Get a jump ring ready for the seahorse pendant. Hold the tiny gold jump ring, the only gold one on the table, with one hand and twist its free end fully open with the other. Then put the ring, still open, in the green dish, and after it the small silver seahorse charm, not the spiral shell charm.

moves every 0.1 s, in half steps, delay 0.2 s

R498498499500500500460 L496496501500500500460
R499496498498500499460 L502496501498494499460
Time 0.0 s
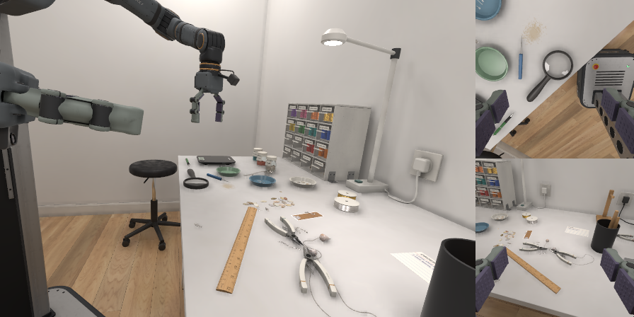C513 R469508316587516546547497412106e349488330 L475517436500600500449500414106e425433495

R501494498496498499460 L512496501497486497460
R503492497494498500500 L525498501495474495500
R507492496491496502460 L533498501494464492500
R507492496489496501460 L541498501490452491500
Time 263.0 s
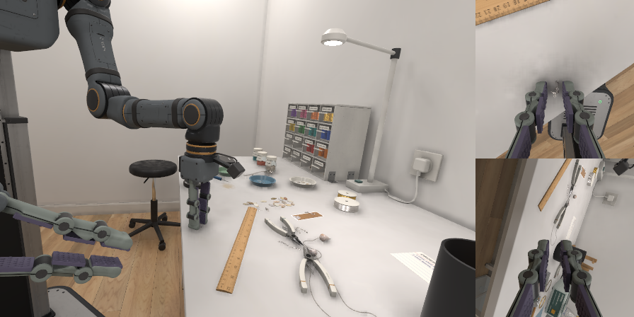C513 R467541302576544549528411537014e356505317 L480565371499600500456500410019e411506414

L499516502499500502491
L499516502499500502491
L498516501499500502490
hold
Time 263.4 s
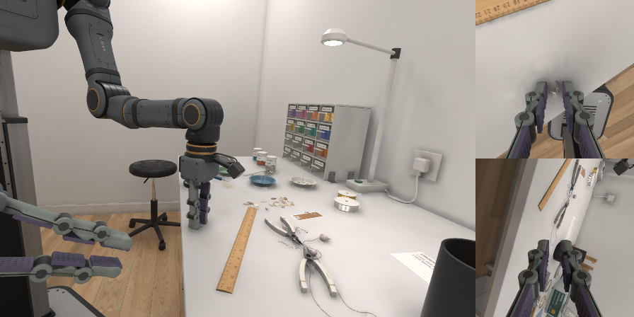C513 R467541301576544549528411537014e356505317 L480565371499600500456500410019e411506414

L496514499501500502495
hold
hold
hold
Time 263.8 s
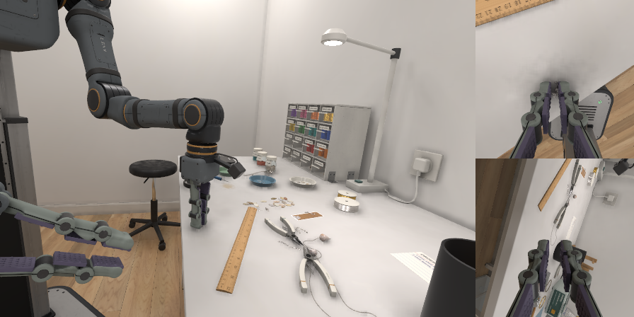C513 R467541302576544549528411537014e356505317 L480565371499600501456500410006e411506414

hold
hold
L497510503
L497504503
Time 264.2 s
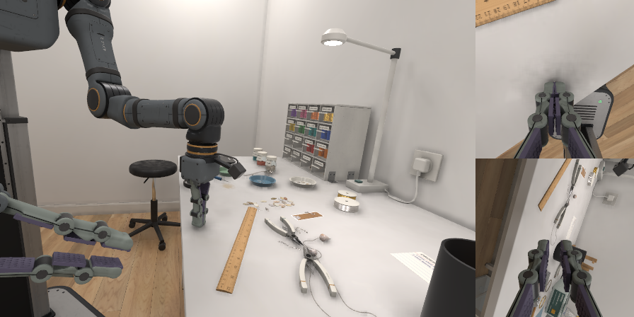C513 R467541301576544549528411537014e356505317 L480565371499600501456500410000e412506413

L498500501
L498494501
L500488500499500498500
L502484499497500495500
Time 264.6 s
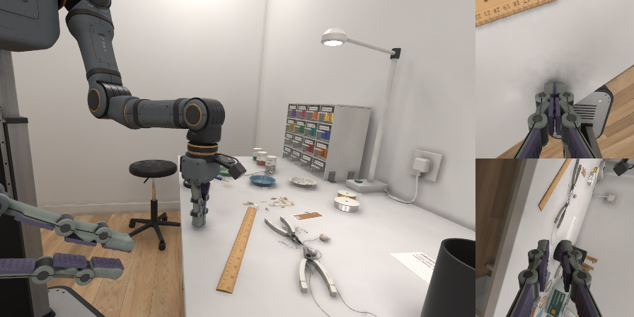C513 R467541301575544549528411537014e356505317 L480565371498600501456500410000e411506413

L507484498497500495505
L509488496
hold
L502496499
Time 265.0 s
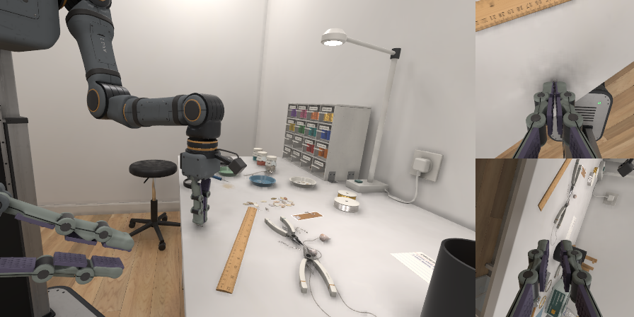C513 R467541301575544549528411537014e356506318 L480563371500600500456500410001e411506414

hold
L498498501500500500515
hold
hold
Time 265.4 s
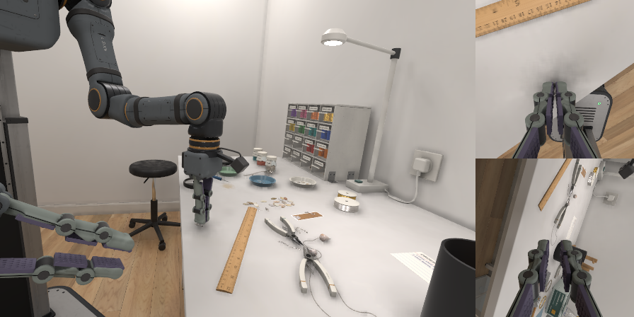C513 R467541301575544549528411537014e356505318 L482563370501600500456500410002e412506413

L498502501
L498504499
L498508501
L499508502
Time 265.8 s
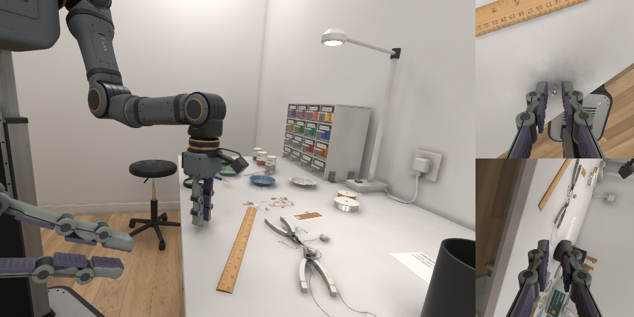C513 R467541301575544549528411537014e356505318 L481563370501600500456500410017e412506413

L499508502
L498508501
L498506499
L498506499
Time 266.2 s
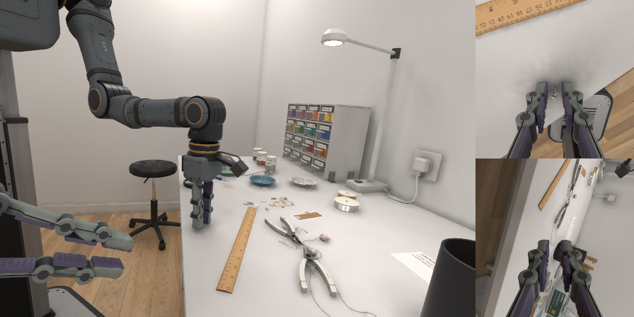C513 R467541301575544549528411537014e356505318 L482565370501600500456500410017e412506413

L500506500
L499508502
hold
hold
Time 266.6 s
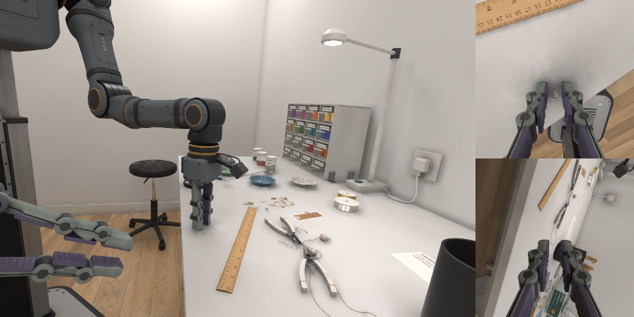C513 R467541302575544549528411537014e356505318 L481565370501600500456500410017e412506413

L499508502500500500491
L499508502500500500491
L499508502500500500491
hold
L498508501
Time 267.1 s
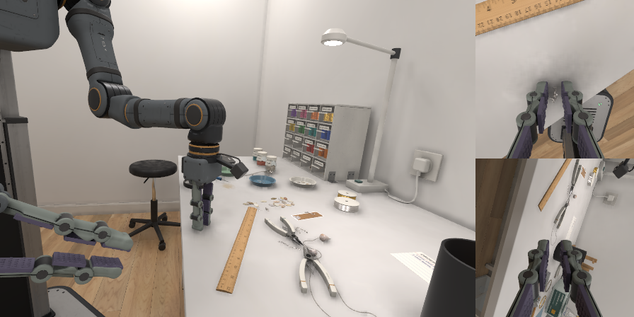C513 R467541301575544549528411537014e356505317 L482566370500600500456500410013e412506413

L498508501498500499497
hold
hold
hold
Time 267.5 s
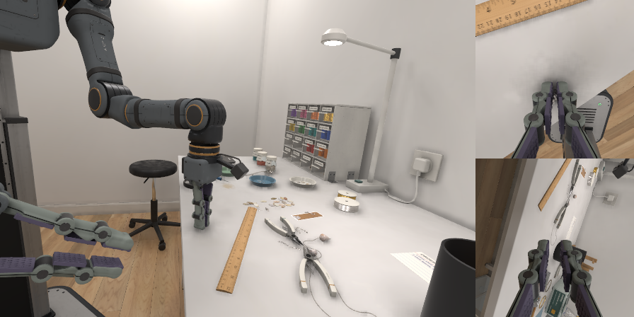C513 R467541301575544549528411537014e356505317 L482566370501600499456500410004e412506413

L497510503
hold
hold
L498506501
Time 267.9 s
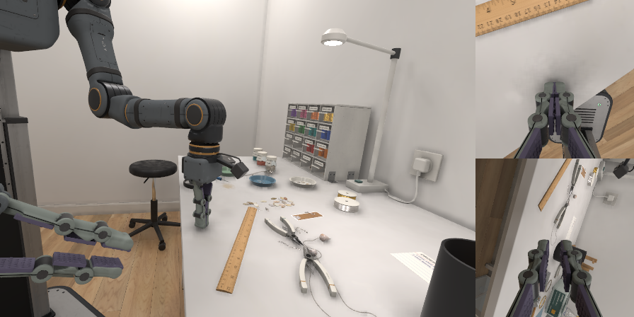C513 R467541301575544549528411537014e356505317 L482565370501600499456499410000e412506413

L498504501502498501500
L493504504502490501500
L488504507500478500500
L482504512500466500500
L477504514500458500506
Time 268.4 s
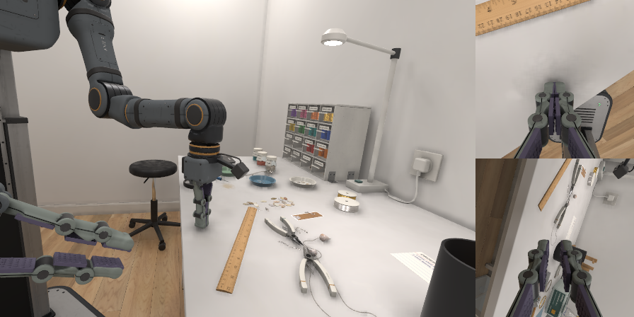C513 R467541301575544549528411537014e356505317 L482565370500600500457500410000e412506413

L475504514500456500500
L475504514500456500500
L478504513499460502500
L480504511499466502500
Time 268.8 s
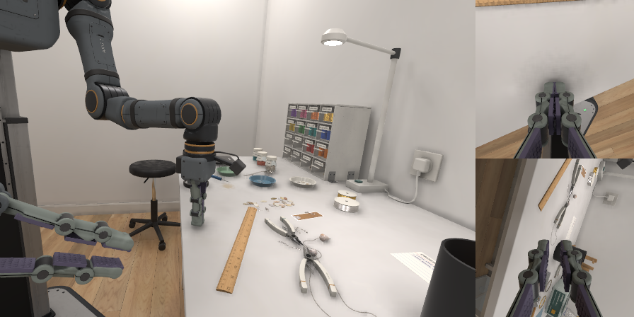C513 R467541301575544549528411537014e356505318 L479565372501600500481500402000e409507415

L487504509499478502500
hold
L500498500500504500500
hold
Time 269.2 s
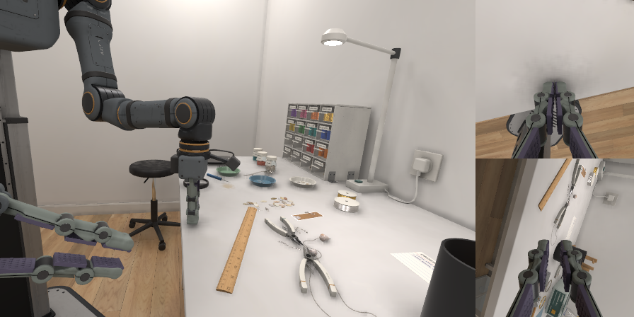C513 R467541301575544549528411537014e356505317 L476565373501600499502499400001e406509416

hold
hold
hold
L499496502500496500500
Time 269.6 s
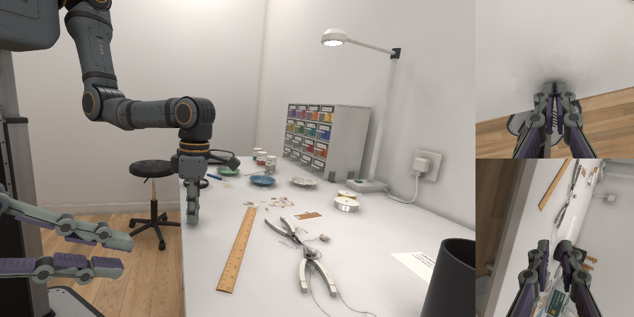C513 R467541301575544549528411537014e356505317 L476565373501600499500499400002e406508416

L499494502500494500500
L504494501
L508496502
L508500502
L504502501
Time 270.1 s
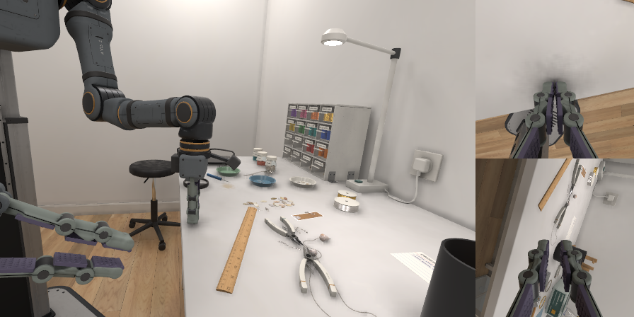C513 R467541301575544549528411537014e356505318 L476565373501600499503499400002e406508416

L500506500
L498506501500498500500
L495504503500494500500
L491504504502490501500
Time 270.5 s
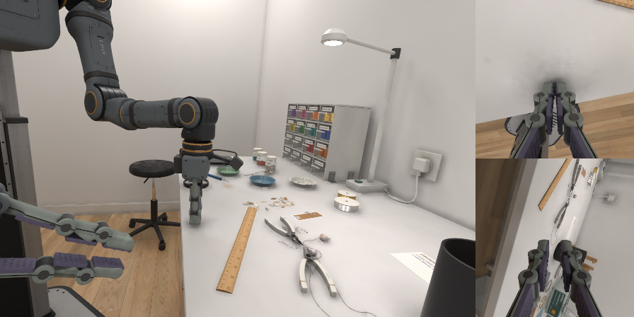C513 R467541301575544549528411537014e356505318 L478565373501600499503499400002e407508416

L486504504502484501500
L479504507500476500500
L477506508500472500500
L475506508499472502500
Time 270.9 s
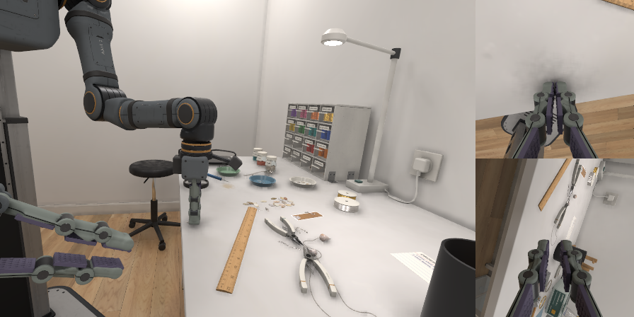C513 R467541301575544549528411537014e356505317 L477565373501600500509500400002e407508416

L479506507501478502500
L484506504501484502500
L491504504500490500500
hold
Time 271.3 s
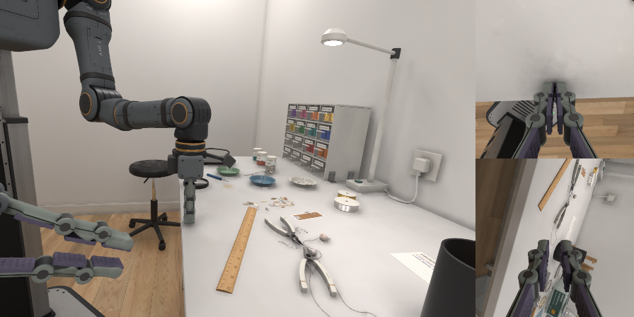C513 R467541301575544549528411537014e356505318 L473565374501600500525499403002e403509417

hold
hold
hold
L495504503502492501500
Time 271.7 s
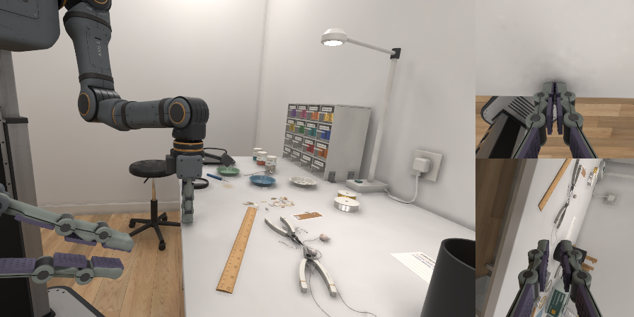C513 R467541301575544549528411537014e356505317 L473565375501600499529499404002e402509417

L493504502502484501500
L491504504502480501500
L491504504499480502500
L493506502499486502500
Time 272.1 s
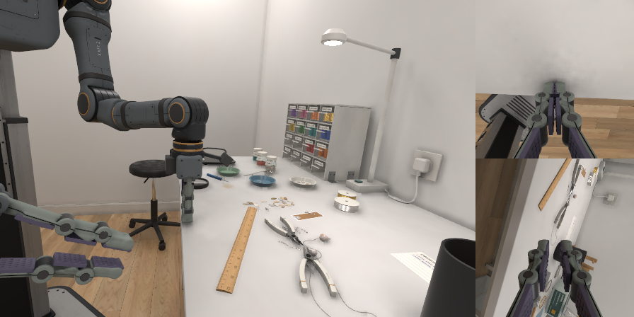C513 R467541301575544549528411537014e356505318 L472565375501600500534500406000e402509417

hold
L498504501
hold
hold
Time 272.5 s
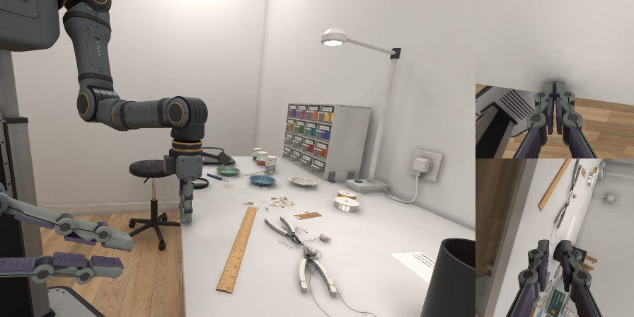C513 R467541301575544549528411537014e356505318 L472565375500600500542500409000e402510417

L499502502
L499498502
L499494502
L499490502
L499484502
L501482502
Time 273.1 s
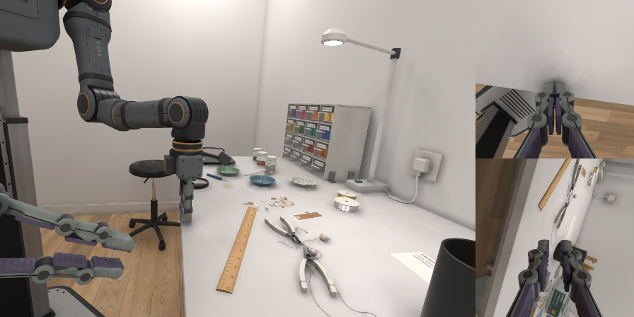C513 R467541301575544549528411537014e356505317 L472565375500600500542500409002e402510417

L501484502
L502490501
hold
hold
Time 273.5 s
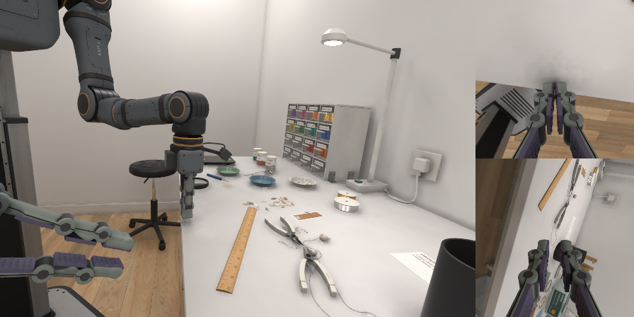C513 R467541301575544549528411537014e356505318 L472562375500600500542500409002e402509417

L497496503496506493510
L496494505492514485500
L496494507488522476500
L497492510488530470500
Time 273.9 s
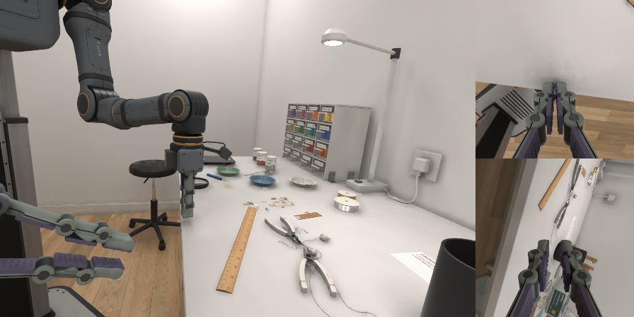C513 R467541301575544549528411537014e356505317 L472562375503600499540498409005e402510417

L497492512488540461500
L496490515490548456500
L497488518494552453500
L497488520501552451500
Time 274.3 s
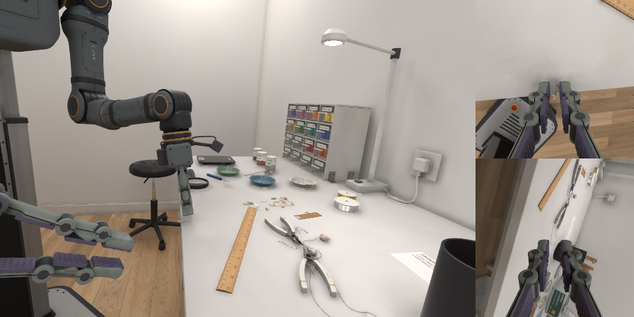C513 R467541301575544549528411537014e356505317 L472561377521597488518484403012e391512423

L497488520506552450500
L495490519510552451500
L497492520515550452500
L495494519520548452500
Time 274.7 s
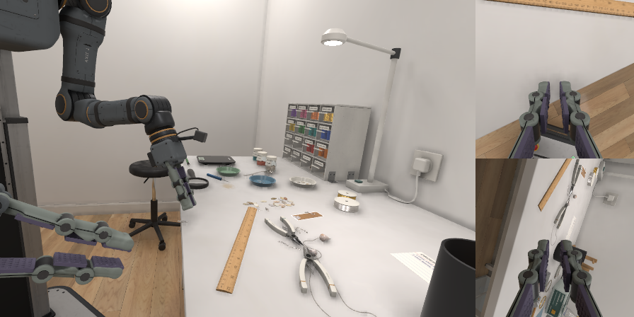C513 R467541301575544549528411537014e356505317 L472559379542588479485484403012e377512431

L493496519522548452500
L491496518525548453500
L489496518528546452500
L487498515530546452500
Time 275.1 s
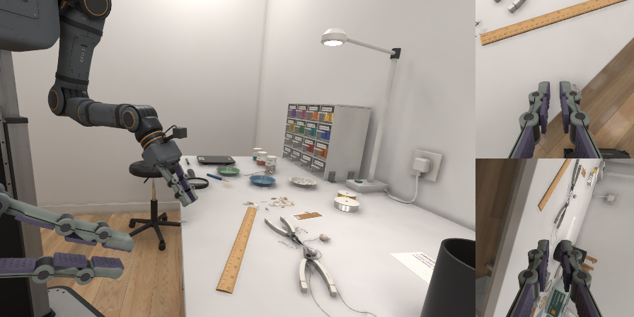C513 R467541301575544549528411537014e356505317 L471558383561574471449508414012e366509439

L484502512530544452500
L483504510532542453500
L481508507534540451500
L480510505535540449500
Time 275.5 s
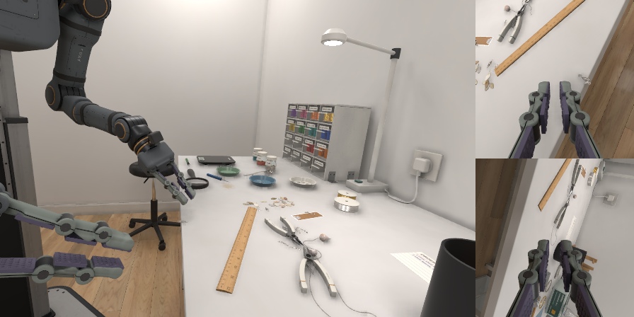C513 R467541301575544549528411537014e356505317 L469558385570562465435537434012e360506445

L477512502535538449500
L474514497535536449500
L471516492535532448500
L470520488536530446500
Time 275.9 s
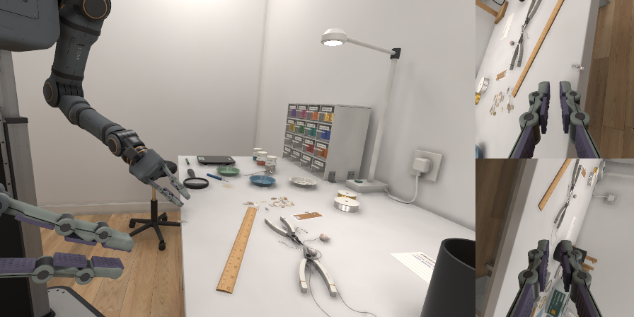C513 R467541301575544549528411537014e356505317 L465560386578547458438569462012e356503448

L471522484536526446500
L474524480535524448500
L477522479532520451500
L481522480526516458500
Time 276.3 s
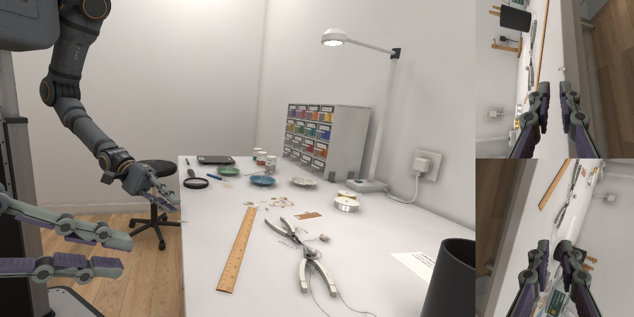C513 R467541301575544549528411537014e356505317 L460564383582528450465594495012e354503447

L493518479519512468500
L508514477512508478500
L520508479507504490500
L524506482
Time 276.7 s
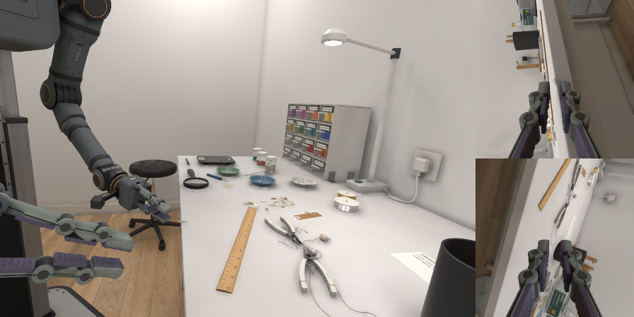C513 R467541301575544549528411537014e356505317 L457568379583515446491599513012e358505443

hold
hold
hold
L499498502
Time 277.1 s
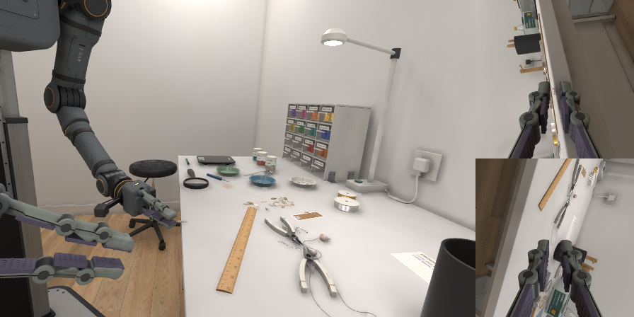C513 R467541301575544549528411537014e356505317 L461569376583514445494599515012e362507440

hold
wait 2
L502498499
L507496496
L510496494
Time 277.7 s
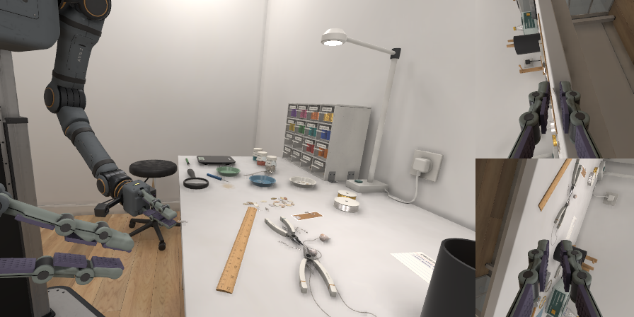C513 R467541301575544549528411537014e356505317 L461569376583514445493599515012e362507440

L510498494
L507498496
L507498496
hold
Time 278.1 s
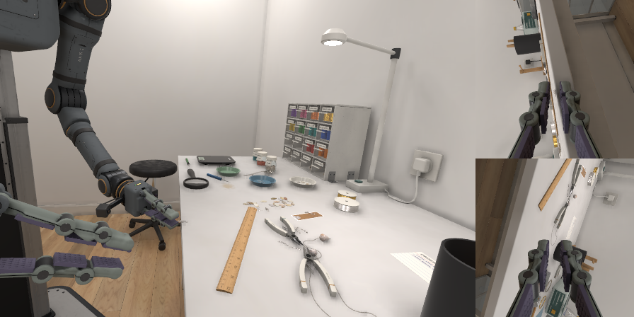C513 R467541301575544549528411537014e356505317 L463569375583514445493599515012e364508439

L502500499
hold
hold
hold
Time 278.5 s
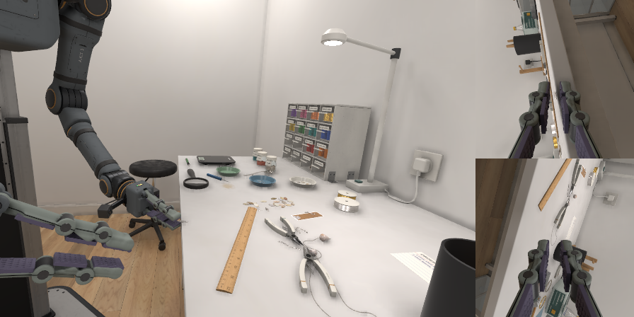C513 R467541301575544549528411537014e356505317 L464569375583514445493599515012e364508439

L500498500
L501498498
hold
L502496499
L502496499
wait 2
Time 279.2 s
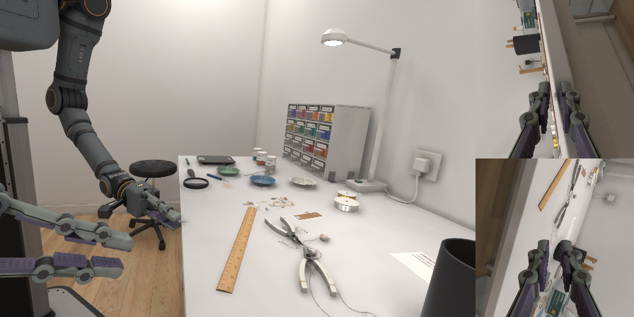C513 R467541301575544549528411537014e356505317 L464569374583514445493599515012e365508439

L502498499500500500488
hold
hold
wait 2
L500496500
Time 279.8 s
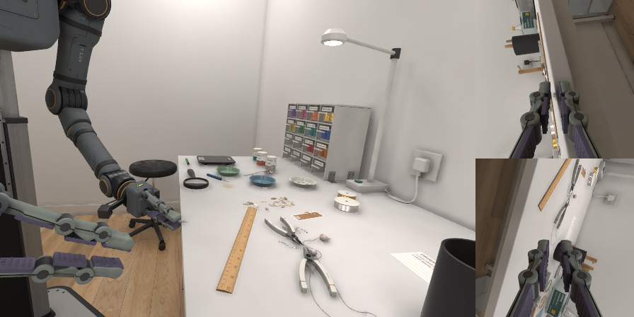C513 R467541301575544549528411537014e356505317 L464569374583515446492598516006e365508439

hold
hold
hold
hold
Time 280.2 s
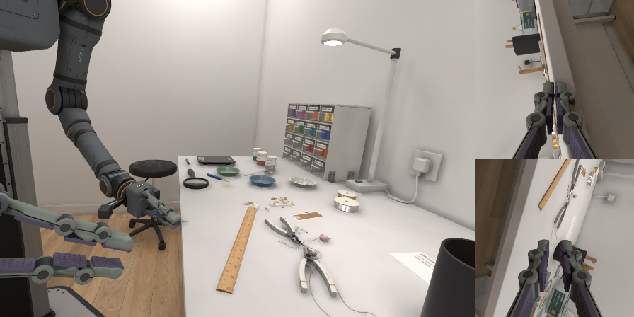C513 R467541301575544549528411537014e356505317 L464569374583514445493599515001e365508438

L498488501
L498478501
L504466509
L515462521499498502500
L530460542503498503500
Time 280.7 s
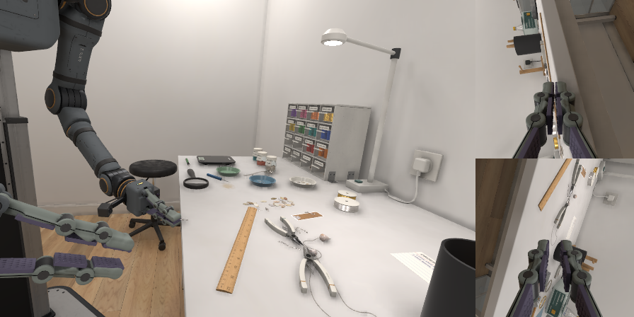C513 R467541301575544549528411537014e356505317 L464568374583514446493599515001e364508439

L539466561510498507500
L542472582518502511500
L537478598525506515500
L530484600531510515500
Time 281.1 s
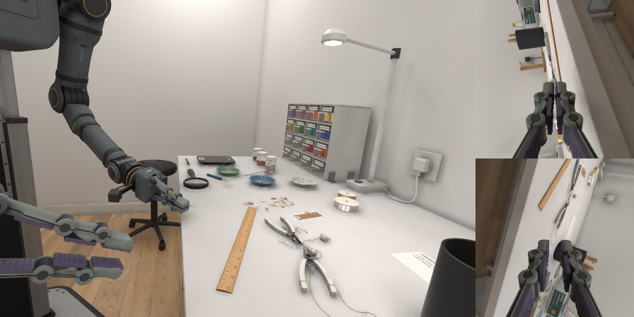C513 R467541301575544549528411537014e356505317 L469561380582518446490598518001e363507446

L524490594536512512500
L519494582539514511500
L517498573539516509500
L515498566539516509500
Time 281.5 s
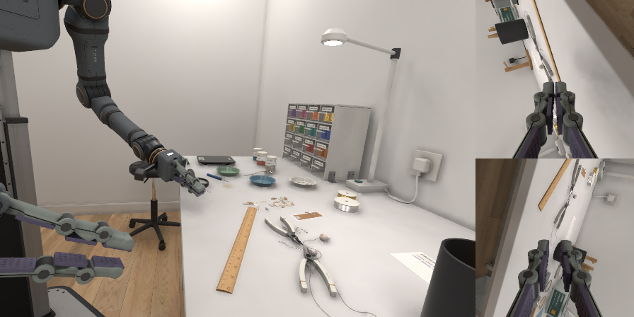C513 R467541302575544549528411537014e356505317 L475557399576535446483592536001e371500469

L513498564540518507500
L510496561540518507500
L510494561540518507500
L509494558542516507500
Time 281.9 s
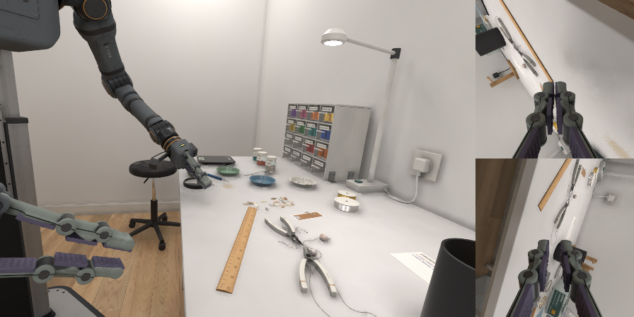C513 R467541302575544549528411537014e356505317 L478557410569551448483581556001e383489486

L509494557542516507500
L507494556542514507500
L507494556540514507500
L507494558542512507500
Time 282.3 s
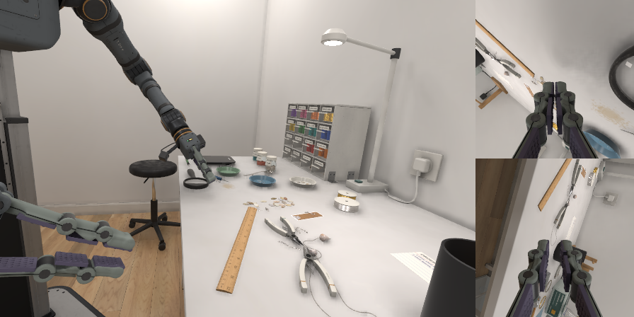C513 R467541302575544549528411537014e356505317 L480557422559568457488561579001e398475496

L506494560542510507500
L507494564543504508500
L508494569542498507500
L508494575539488509500
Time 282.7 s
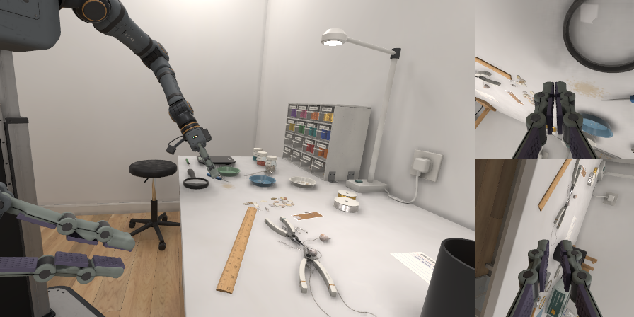C513 R467541302575544549528411537014e356505317 L482556433553580471492538592001e413459499

L509494579533478507500
L512494578525468507500e512492495
L511494574519460505500e481522507
L508494569513458504500e468538512
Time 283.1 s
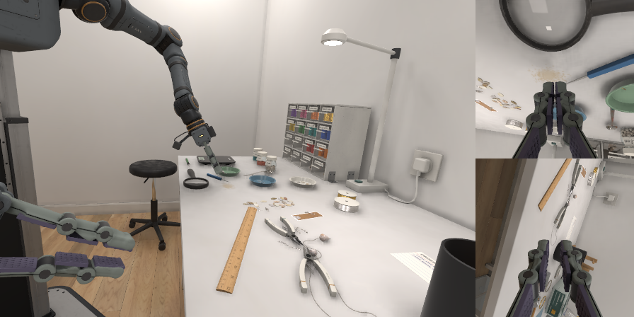C513 R467541302575544549528411537014e356505317 L484556446550587494486514598001e426447496

L507496564510458503500e469540508
L508496560506456502500e469542506
L509498557506456502500e470544502
L508498552504458501500e475544499
